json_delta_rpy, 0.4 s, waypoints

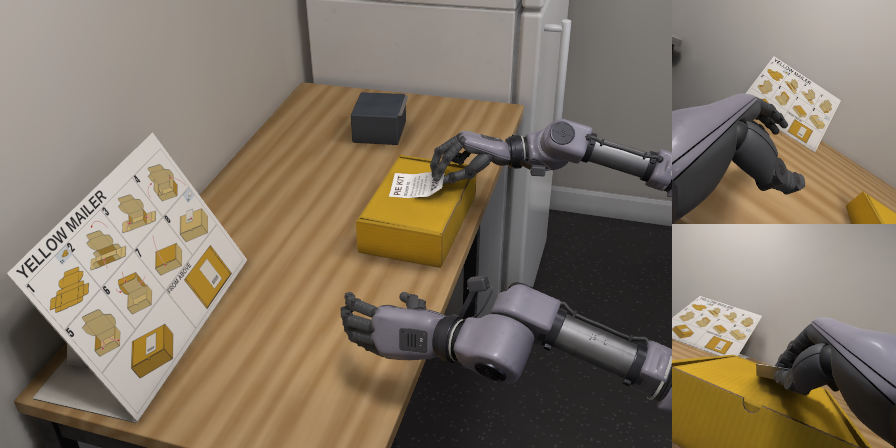R 538 -194 955, 67 43 -61, 67 0 74, 0, tips 15 41 123, 21 52 125, 5 56 124, -12 43 55, -28 40 51. L 527 229 990, 59 -74 -31, -80 -58 -15, 72, tips 15 -3 124, 25 -91 125, 5 -90 125, -15 -91 122, -37 -89 109. Base. Camera 199 1147 1809, 32 -76 -57, -94 -35 -7

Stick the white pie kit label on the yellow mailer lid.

{"right": {"position": {"x": -5.5, "y": -0.5, "z": -13.6}, "rotation": {"roll": -0.3, "pitch": 2.9, "yaw": -0.1}, "thumb": {"thumb_x": 1.9, "thumb_y": 5.9, "thumb_z": -2.0}, "index": {"index_x": -0.9, "index_y": -5.9, "index_z": -2.3}, "middle": {"middle_x": 0.0, "middle_y": -1.7, "middle_z": -1.0}, "ring": {"ring_x": 0.2, "ring_y": -0.6, "ring_z": 0.1}, "little": {"little_x": 0.4, "little_y": -0.7, "little_z": 0.5}}, "left": {"position": {"x": -0.1, "y": -0.1, "z": 0.0}, "grip": 0.76, "thumb": {"thumb_x": -0.6, "thumb_y": 0.3, "thumb_z": -0.3}, "index": {"index_x": 0.2, "index_y": -0.2, "index_z": -0.1}, "middle": {"middle_x": 0.0, "middle_y": -0.2, "middle_z": 0.0}, "ring": {"ring_x": 0.0, "ring_y": -0.2, "ring_z": 0.0}, "little": {"little_x": -0.6, "little_y": -1.3, "little_z": -0.6}}, "base": {"forward": 0.0, "left": -0.1, "turn_left": 0.0}}
